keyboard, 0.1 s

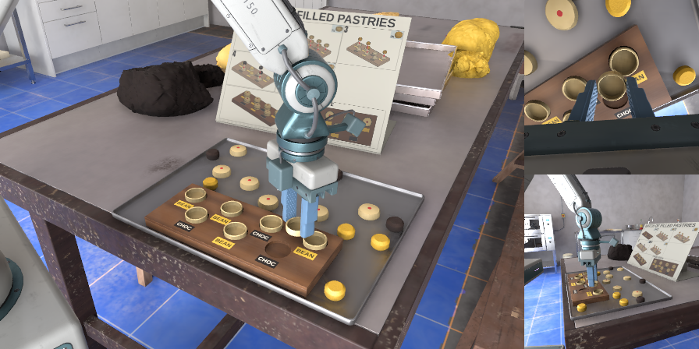R 54 416 548, 0 100 1, 53 0 -85, 36. Base. Camera 477, 0 52 85, 100 0 0

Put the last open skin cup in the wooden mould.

> a8 f2 s6 e2 x1
